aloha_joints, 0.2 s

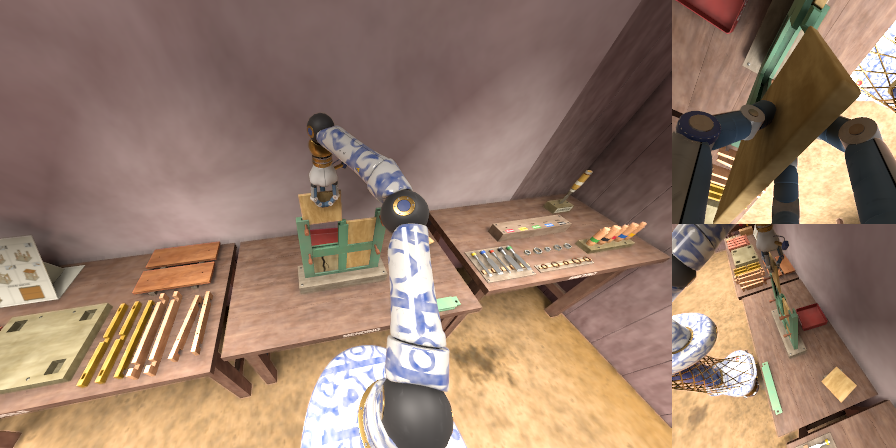R joints 20 59 78 51 121 -101 30, 634 66 470, 1 -1 -100, -100 -1 -1, 5, tips 0 -15 146, 4 7 143, -6 6 144. Torso joints 593. Base. Head -10 43. Camera 22 137 943, 72 -13 -68, -18 -98 0
[0.349, 1.027, 1.369, 0.889, 2.107, -1.763, 0.528, 0.03, 0.000, -0.015, 0.146, 0.004, 0.007, 0.143, -0.006, 0.006, 0.144, 0.593, 0.000, 0.000, 0.000, -0.178, 0.750]

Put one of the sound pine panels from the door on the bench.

[0.393, 1.015, 1.375, 0.899, 2.114, -1.770, 0.498, 0.11, 0.001, 0.011, 0.129, -0.016, -0.009, 0.124, 0.009, -0.016, 0.128, 0.593, 0.000, 0.000, 0.000, -0.178, 0.750]
